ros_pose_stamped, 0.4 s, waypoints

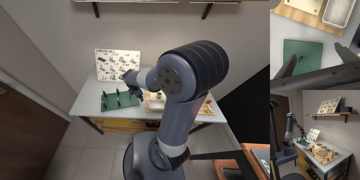R 405 146 125, 15 -21 -97, -82 -57 -1, 98. Base. Camera 16 157 680, 62 2 -78, 3 -100 0
pose: {position: {x: 0.4054, y: 0.1461, z: 0.1245}, orientation: {x: 0.878, y: -0.460, z: 0.118, w: 0.058}}
gripper: {position: 0.0984}
base: {forward: 0.0000, left: 0.0000, turn_left: 0.000}

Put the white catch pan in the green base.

pose: {position: {x: 0.3884, y: 0.0456, z: 0.1145}, orientation: {x: 0.760, y: -0.644, z: 0.067, w: 0.056}}
base: {forward: 0.0005, left: -0.0005, turn_left: 0.001}
